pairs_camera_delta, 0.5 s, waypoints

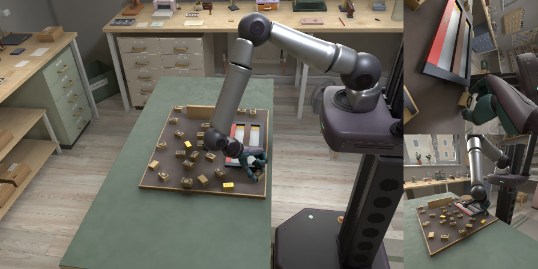R 198 136 1195, 44 86 26, 65 -51 56, 21, tips 15 22 125, 15 72 125, 6 44 75, -10 40 66, -22 39 60. Base. Camera 901, -7 -78 -62

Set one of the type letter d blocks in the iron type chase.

position x=+0 y=+1 z=+0 rotation rx=+0.0 ry=+0.0 rz=+0.1 grip=-18 thumb thumb_x=+1 thumb_y=+14 thumb_z=-3 index index_x=+2 index_y=-13 index_z=-2 middle middle_x=+0 middle_y=+0 middle_z=-3 ring ring_x=+0 ring_y=+0 ring_z=-3 little little_x=+1 little_y=+0 little_z=-3 | base forward=+0 left=+0 turn_left=+0.0
